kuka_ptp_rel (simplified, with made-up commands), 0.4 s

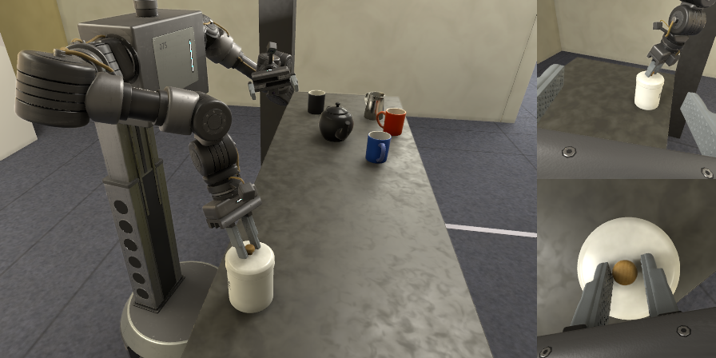R joints 109 57 -124 113 -63 -21 -17, 537 -434 141, 39 -15 -91, -35 -94 0, 28. L joints 43 30 -39 140 -42 -32 -109, 442 -5 335, 44 -90 -7, -89 -42 -17, 110. Torso joints 869. Camera 777 -965 651, -30 81 -51, 94 34 0

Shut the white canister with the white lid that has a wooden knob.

R: PTP_REL {A1 5.99, A2 0.85, A3 2.19, A4 3.65, A5 -6.60, A6 4.16, A7 3.27}
R: GRIP(67.9)
L: PTP_REL {A1 -0.12, A2 0.11, A3 0.07, A4 0.12, A5 0.05, A6 0.01, A7 -0.03}
